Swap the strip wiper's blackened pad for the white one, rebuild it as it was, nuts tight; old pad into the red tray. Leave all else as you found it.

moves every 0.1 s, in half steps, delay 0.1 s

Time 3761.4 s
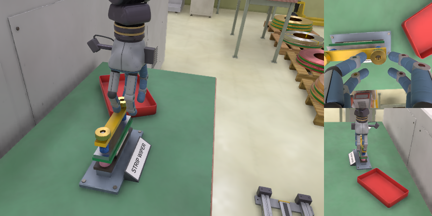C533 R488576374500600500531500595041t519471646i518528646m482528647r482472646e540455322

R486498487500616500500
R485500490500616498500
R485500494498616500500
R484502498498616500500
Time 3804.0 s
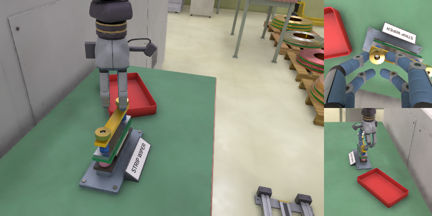C533 R479576376500600500499500400031t519476647i518523647m482512644r482485644e535458324

R504500518500616500500t499494499i500506500m500514502r500488502
R508502515498616500500t499498500i500503500m500512502r500491502
R512502513498616500500r500495501
R514500513498616500500
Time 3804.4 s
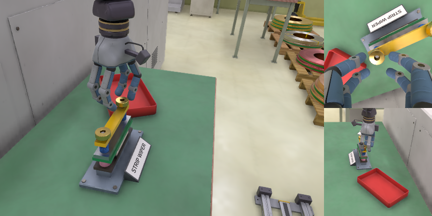C533 R480576379500600500427500432041t518471647i518529647m482526646r482474646e536458325

R515500508500616498500t500501500r500498500
R517500506500616498500
R518500502500616500500r500499500
R518500498498616500500
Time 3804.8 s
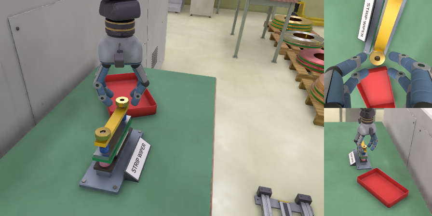C533 R484576380500600500400500506041t518472647i518528647m482527646r482472646e537458326

R515500494498616500500
R515502492500616500500
R515500488500616500500
R511500487500616500500
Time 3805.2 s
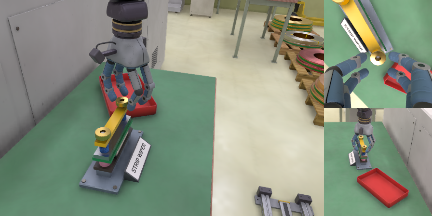C533 R487576379500600500436500577041t518472647i518528647m482527646r482472646e539456324

R506500483498616500500
R504500481498616500500
R500500482498616500500
R498500484500616500500
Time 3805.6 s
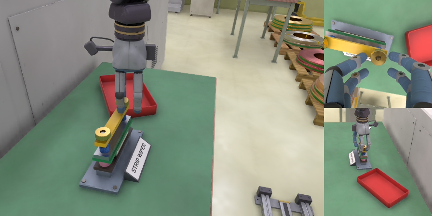C533 R488576375500600500512500599041t518472647i518529647m482527646r482472646e540455322

R494500485500616500500
R490500485498616500500
R486500487498616500500
R485500490498616498500
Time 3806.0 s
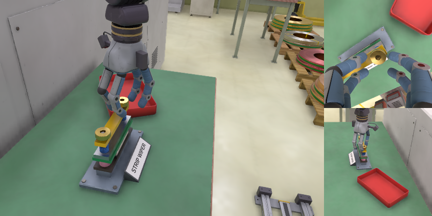C533 R486576372500600500580500560041t518472647i518529647m482527646r482472646e540455321

R483500494498616498500
R482502498500616500500
R484500500500616500500
R484500502500616500500
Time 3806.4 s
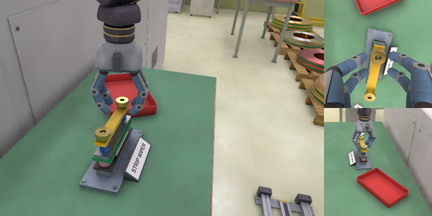C533 R482576371500600500599500483041t518472647i518529647m482527646r482472646e538455321

R486500504498592500500
R492500503500548500500
R498500502500514500500
hold
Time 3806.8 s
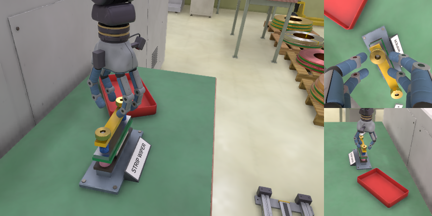C533 R481576372500600500583500444041t518472647i518528647m482527646r482472646e537456321

hold
Rt500504500i500496500m500497500r500503500
Rt500505500i500495500m500496500r500507500
Rt500505500i500495500m500496500r500506500
Rt500505500i500495500m500496500
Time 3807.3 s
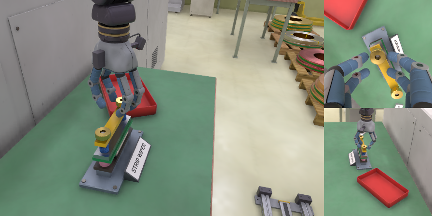C533 R481576372500600500583500445032t518476647i518524647m482524646r482477646e537456322

Rt500505500i500495500m500496500r500504500
Rt500504500i500495500m500496500r500504500
Rt500501499i500499499m500499500r500501500
Rt500505498i500493497m500495498r500505498
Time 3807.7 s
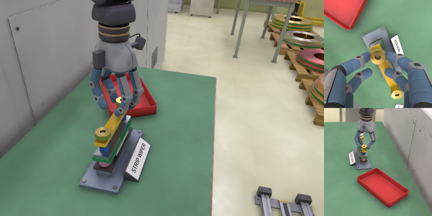C533 R481576372500600500583500445027t518479647i518522647m482520646r482481646e537456322

Rt500510496i500486495m500489496r500510496
Rt500513496i500482494m500485495r500515495
R502500500500494500500m500489496r500511496
R502500498500486500500m500493498r500507498
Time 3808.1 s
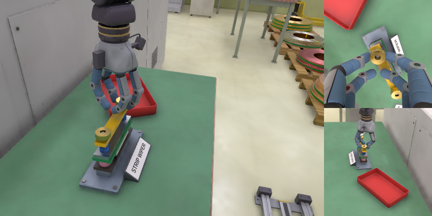C533 R481577372500600500584500446024t518480646i518520646m482508642r482493642e537456322

R504498498500470500500t500512496i500483494m500498499
R508498497500450500500m500499500r500502500
R512500497500426500500t500511496i500484495r500501500
R516500498502402500500i500486495m500500501r500499500
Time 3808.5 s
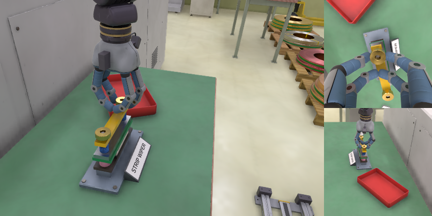C533 R482576372500600500597500476024t519480646i518520646m482508642r482494642e538456321

R516500500502388500500t499510497i500487496m500501501
R518500502500382500500t499509497m500502501r500498501
R517498506500382500500i500488496
R513498511500380500500t499508497m500502500r500498501
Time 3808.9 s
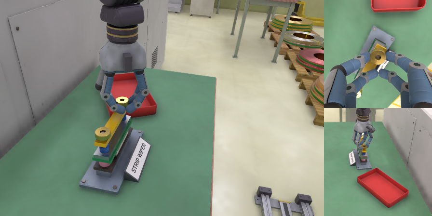C533 R486576372500600500585500553024t519480647i518521646m482509643r482492643e539455321

R512500515502380500500i500489497m500502501r500498501
R508500517502380502500t500507498m500502501r500498501
R508500515500382500500t500509497i501488496m500501500r500499500
R502500518500382500500t500509497i501486496m500499499r500501499
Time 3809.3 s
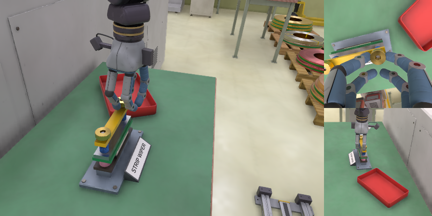C533 R488576375500600500519500598025t519480646i518521647m482511644r482490644e540455322

R498500516500380500500i501487496
R498500516502380500500i501487496
R492500515502380500500t499508497i501488496
R490500515502382500500t499509497i501486495m500499500r500501500
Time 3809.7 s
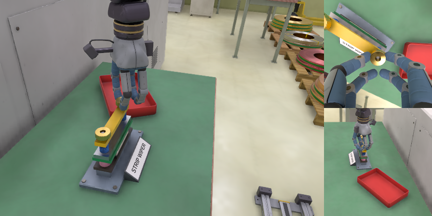C533 R487576378500600500440500580024t519480646i518521647m482510643r482491643e539456324

R487500512500382500500i501486495
R485500508500380500500t499510497i501486495m500499500
R485500506502380500500i501487496
R482500502502380500500i502487496
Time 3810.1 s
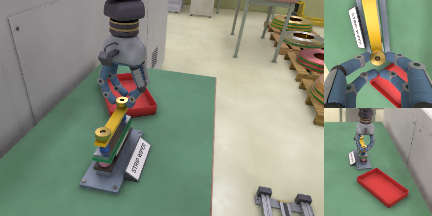C533 R484576380500600500401500510024t519480647i518520646m482509643r482492643e537458326

R482498498502382502500t499509497i502488496m500501500r500499500
R482500498500382502500t499508498i502489497m500502501r500498501
R483500490500380500500t499507497i502491497m500504501r500496501
R483500490502380500500i502491497m500503501r500497501
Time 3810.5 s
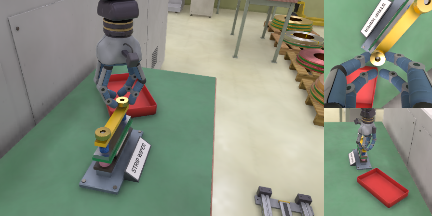C533 R480576379500600500425500434024t519480647i518520646m482510643r482490643e536458326

R490500483502380500500t499506498i502493498m500504501r500496501
R492498485502382502500t499509497i502491497m500499500r500501500
R496498482500382500500t499513496i502485495m500494498r500506498
R500500482500382500500t499514495i502484494m500492497r500508497
